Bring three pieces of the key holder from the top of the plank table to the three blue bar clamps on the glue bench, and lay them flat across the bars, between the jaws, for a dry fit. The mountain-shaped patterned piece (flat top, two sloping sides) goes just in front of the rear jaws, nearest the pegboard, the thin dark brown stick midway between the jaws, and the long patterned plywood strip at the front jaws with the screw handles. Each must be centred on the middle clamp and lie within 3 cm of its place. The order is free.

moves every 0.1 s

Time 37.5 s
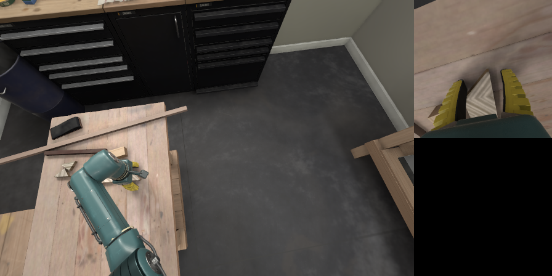C569 R426680275499600500512500401070e464608212

hold
R500500500500500500500
R499500501500501500504
R495500508500503500500
R488499514500504500500
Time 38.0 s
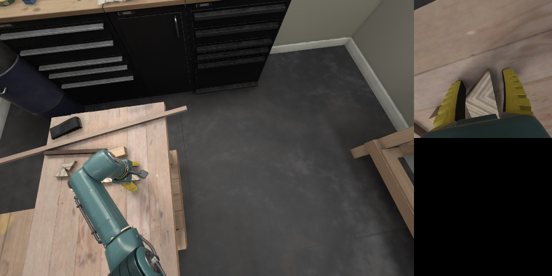C569 R425681276500600500510500400074e463608213

R478499511500503500500
R471500502
R467500497
R467499497
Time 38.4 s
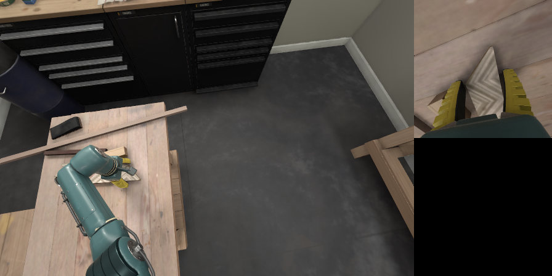C569 R414680278500600500507500400074e454604218

R472499490
R477500483
R476501486
R471500496
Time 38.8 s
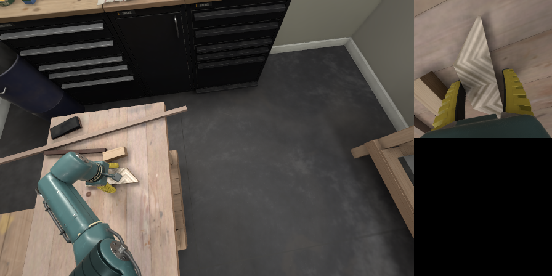C569 R403680273500600500507500400074e448602218

R470499501
R475500500
R486500500
hold
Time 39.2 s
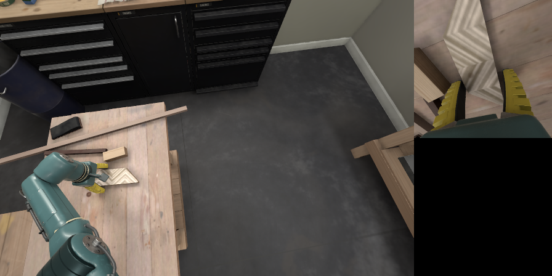C569 R392680273500600500507500400074e439596221

hold
hold
R500500500500500500460
R500500500500500500460
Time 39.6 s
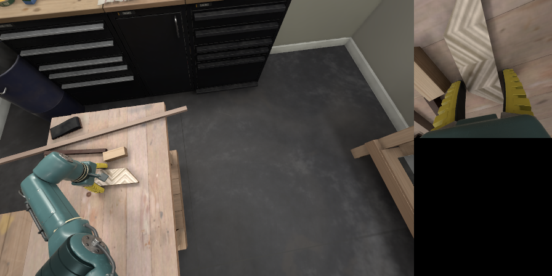C569 R392680274500600500507500400074e439596221

R500500500500500500460
R500500500500500500460
R500500500500500500490
R500500500500500500490
